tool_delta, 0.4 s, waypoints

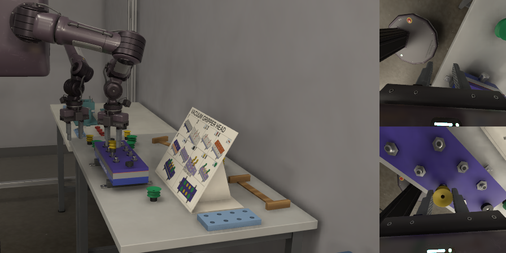R -270 506 1781, 1 100 0, 91 -1 -41, 36. L -460 536 1971, 0 100 0, 78 0 63, 40. Base. Camera 640, 1 23 97, 100 -4 0

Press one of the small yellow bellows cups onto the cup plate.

R496499520501499500488 L500501500500500500500 B500500500
